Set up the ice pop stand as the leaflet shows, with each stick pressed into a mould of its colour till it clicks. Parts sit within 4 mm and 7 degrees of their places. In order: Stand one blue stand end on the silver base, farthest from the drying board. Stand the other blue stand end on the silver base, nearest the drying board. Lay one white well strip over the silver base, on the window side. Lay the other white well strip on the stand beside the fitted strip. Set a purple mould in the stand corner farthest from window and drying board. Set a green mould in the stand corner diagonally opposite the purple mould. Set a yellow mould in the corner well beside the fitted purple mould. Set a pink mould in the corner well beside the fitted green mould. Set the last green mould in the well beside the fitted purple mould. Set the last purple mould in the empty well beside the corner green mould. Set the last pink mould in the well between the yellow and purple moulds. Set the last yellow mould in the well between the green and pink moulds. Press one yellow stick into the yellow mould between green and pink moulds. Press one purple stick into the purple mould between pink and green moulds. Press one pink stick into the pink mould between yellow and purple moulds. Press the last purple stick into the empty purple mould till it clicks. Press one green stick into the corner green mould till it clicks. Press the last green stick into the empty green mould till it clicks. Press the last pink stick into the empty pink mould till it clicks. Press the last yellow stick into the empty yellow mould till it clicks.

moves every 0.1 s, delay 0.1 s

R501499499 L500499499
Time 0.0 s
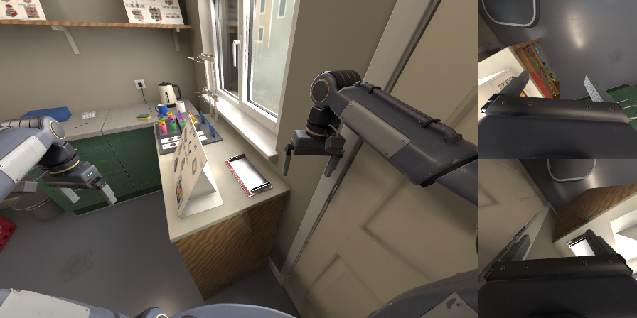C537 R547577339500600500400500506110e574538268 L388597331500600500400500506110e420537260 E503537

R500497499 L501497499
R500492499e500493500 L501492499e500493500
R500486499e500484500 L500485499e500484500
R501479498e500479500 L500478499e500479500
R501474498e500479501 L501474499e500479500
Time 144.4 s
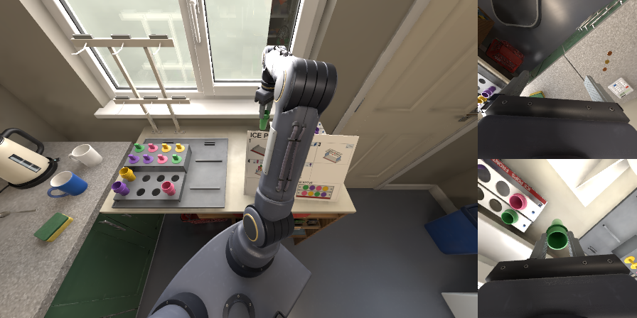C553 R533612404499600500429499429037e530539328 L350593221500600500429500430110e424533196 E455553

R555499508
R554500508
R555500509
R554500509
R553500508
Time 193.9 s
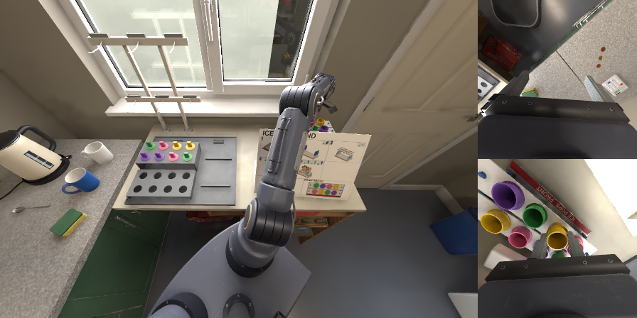C553 R585641414500600500428500430037e540564352 L350593221500600500429500430110e424533196 E455553

R500511498
R500505499
hold
hold
hold
R500499499
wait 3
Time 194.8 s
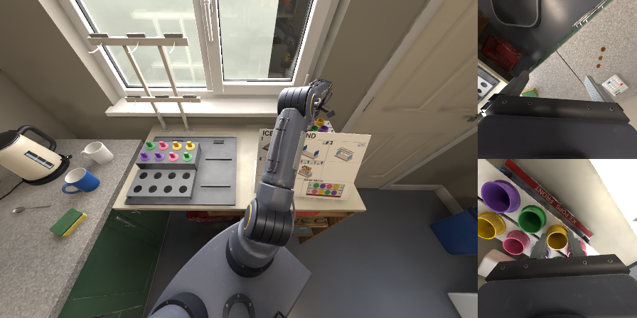C553 R585645414500600500428500430037e540566353 L350593221500600500429500430110e424533196 E455553

R501499499500500500515
hold
hold
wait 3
R500496499
R500487499
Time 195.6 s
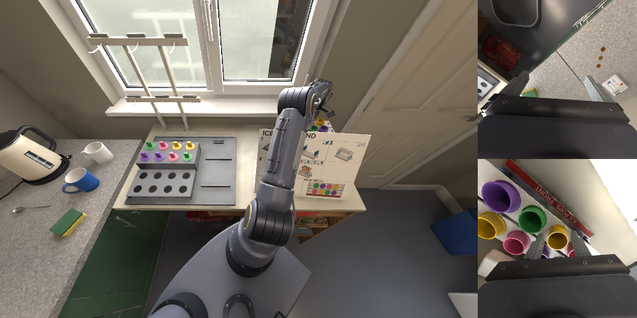C553 R585645414500600500428500430052e540566354 L350593221500600500429500430110e424533196 E455553

R494479498500499500476
R481476495500497500500
R467479493500496500500
R456486492500494500500
R450493492500493500500
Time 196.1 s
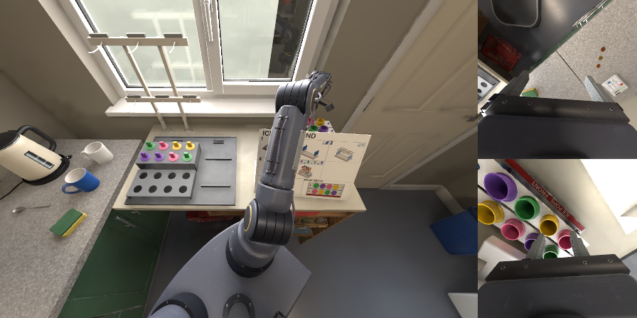C553 R574635413500600500432500427034e533555347 L350593221500600500429500430110e424533196 E455553

R450496491500493500500
R449497491499493500500
R449497491499493501500
R449496491500493501500
R449496491500493500500
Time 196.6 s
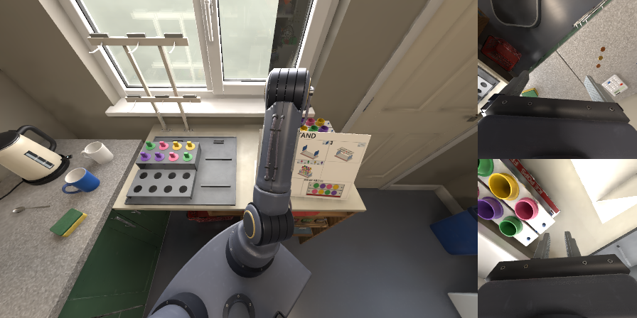C553 R546633408500600500442500418028e524545338 L350593221500600500429500430110e424533196 E455553

R450496492500493500500
R450497492500493500500e485493491
R450497492500493500500
R450496492500493501500
R449496491500493501500
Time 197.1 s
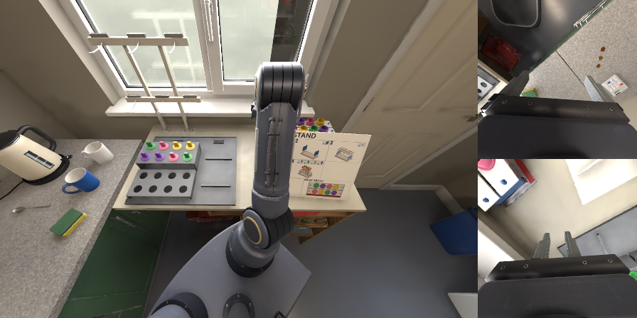C553 R518632405500600500454500411028e517541332 L350593221500600500429500430110e425533196 E455553

R449496491500493500500
R450497492499493500500
R449497492499493500500
R450497492500493500500
R450497492500493501500
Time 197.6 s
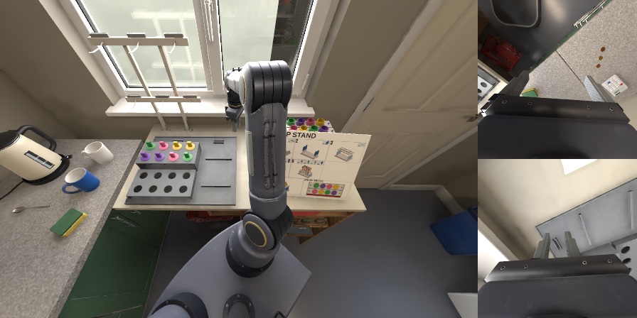C553 R490630400501600499466500406028e508541331 L350593220500600500429500430110e425533196 E455553

R450496492500493501500
R449496491500493500500
R451497492500493500500
R449497492500493501500e472509501
R450497492500493501500
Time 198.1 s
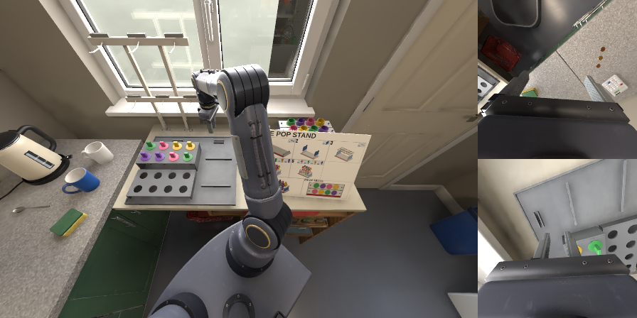C553 R461628396500600499479499402028e496545332 L350593220500600500429500430110e425533196 E455553

R451497492500493500500
R451497492500493500500
R449497492500493500500
R451499492500494501500
R454504492500494501500
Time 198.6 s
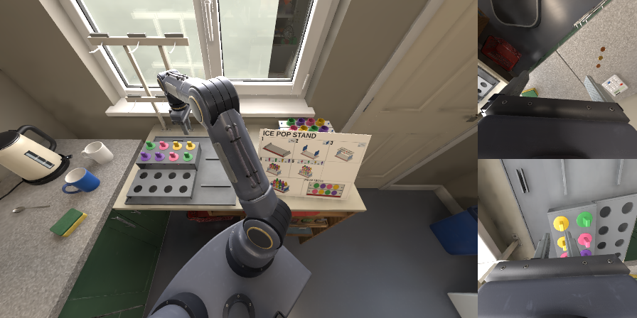C553 R433627392501600499492499400028e480553334 L350593220500600500429500430110e425533196 E455553

R463510494500494500500
R479516497
R494515499
R501508499
hold
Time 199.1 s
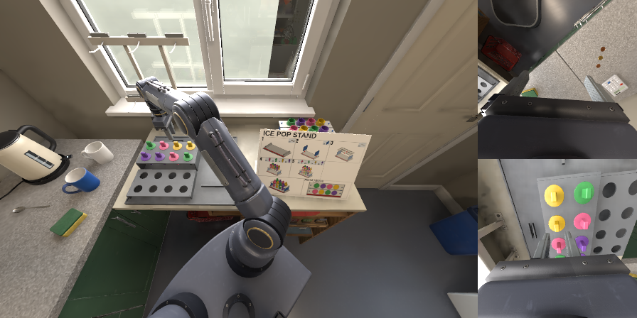C553 R420633390501600499499499400028e473560335 L350593220500600500429500430110e425533196 E455553

hold
hold
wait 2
R503500501
hold
hold
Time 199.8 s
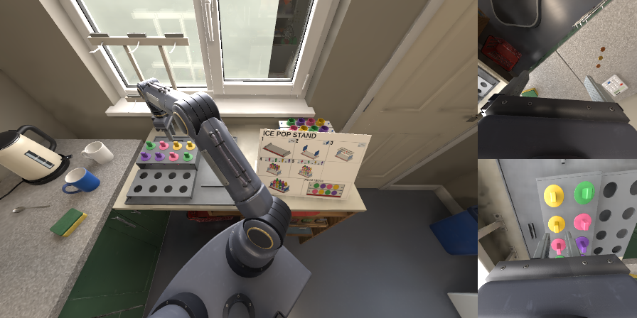C553 R420634391501600499499499400028e473560335 L350593220500600500429500430110e425533196 E455553

hold
R501506499
R501513499
R501520499
R501524500501500501500
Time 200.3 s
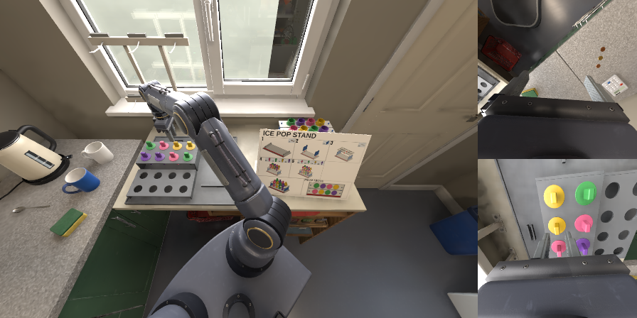C553 R420637391501600499499499400028e473561335 L350593220500600500429500430110e425533196 E455553

R502523500
R502519500
R501515500
R501511499
R501505499
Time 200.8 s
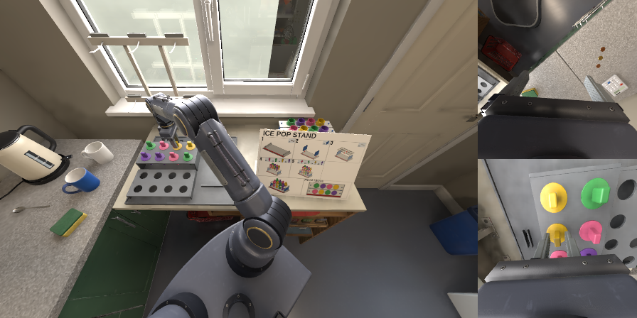C553 R420648391500600500499500400028e471564337 L350593220500600500429500430110e425533196 E455553

hold
hold
R501499500500500500472
hold
hold
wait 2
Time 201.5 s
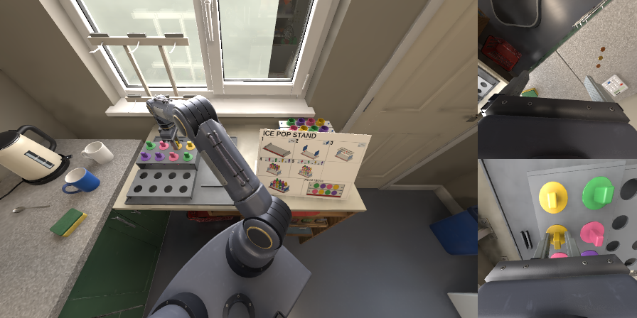C553 R420650391500600500499500400023e471564337 L350593220500600500429500430110e425533196 E455553

hold
hold
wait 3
R501490500
R501478500
R501464499
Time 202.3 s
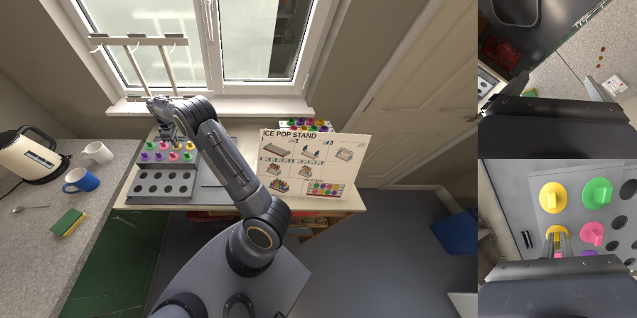C553 R420648391500600500499500400011e471564337 L350593220500600500429500430110e425533196 E455553

R503454499
R509450501e507487493
R517454502
R530466503
R543480506
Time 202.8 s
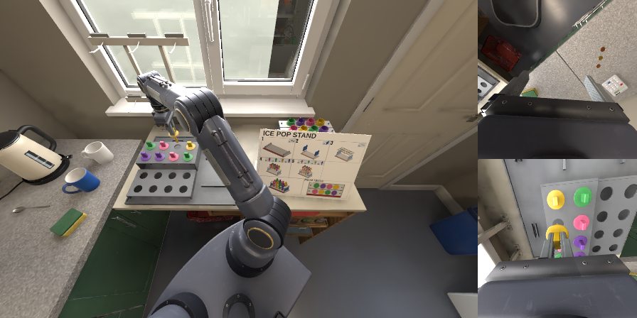C553 R425623391500600500499500400011e479554333 L350593220500600500429500430110e425533196 E455553

R551491508
R553497508
R552499507
R553500507
R551500507
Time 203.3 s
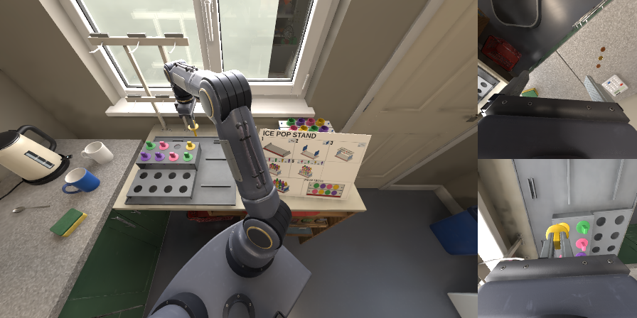C553 R452620395500600500499500400011e496544331 L350593220500600500429500430110e425533196 E455553

R553499507
R552499507
R553500507
R552500507
R552499507
